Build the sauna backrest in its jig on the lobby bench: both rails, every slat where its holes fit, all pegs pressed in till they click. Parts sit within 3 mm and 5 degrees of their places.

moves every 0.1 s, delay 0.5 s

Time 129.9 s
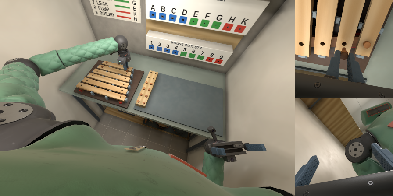C558 R574599266489402483401512492110e546666155 L458667422500600500533500595015e356598348

L499501499
L498504499
L499510498
L501514498
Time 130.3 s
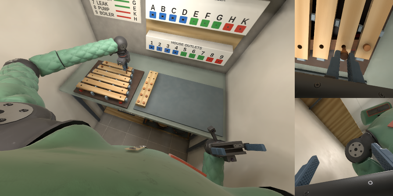C558 R574599266489402483401512492110e546666154 L457667422500600500533500595015e356598348

L502517498
L502516499
L501518499
L501520498
L500516498
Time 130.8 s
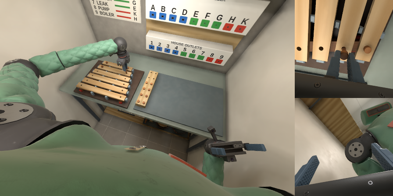C558 R574599266489402483401512492110e546666154 L456670422500600500533500595015e356599348

hold
L500503498
L500499498
hold
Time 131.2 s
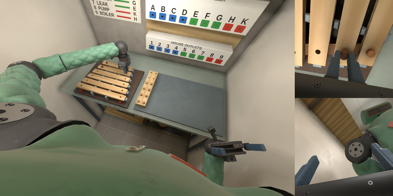C558 R574599266489402483401512492110e546666155 L457676423500600500532500595016e357602348

L500498498
hold
hold
L500498498500500500516
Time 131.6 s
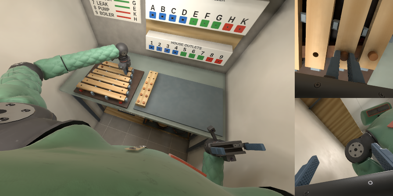C558 R574599266489402483401512492110e546666155 L457678423500600500533500595016e358602348

hold
hold
hold
hold
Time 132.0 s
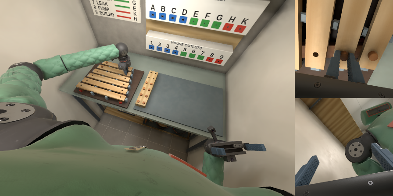C558 R574599266489402483401512492110e546666154 L457678422500600500533500595016e357602347

hold
hold
hold
L501494498
L502486498
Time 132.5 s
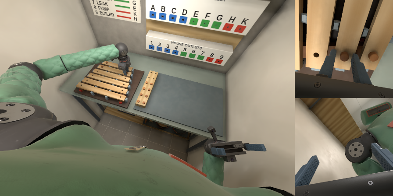C558 R574599266489402483401512492110e546666154 L457678422501600500533500595032e357602347

L513481492
L532481483
L549487474
L559494469
L563500466e535520517
L562503466
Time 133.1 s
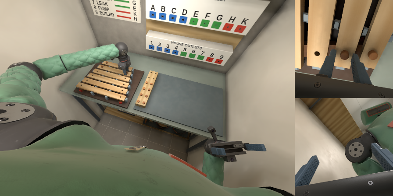C558 R574599266489402483401512492110e546666154 L457675422501600500532500595032e357601348

L553507471
L537515479
L522519487
L509520493500500500500
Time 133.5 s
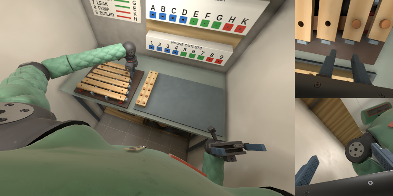C558 R574599266489402483401512492110e546666155 L477671411500600500533500595032e368608353

L502514498
hold
hold
L501498499
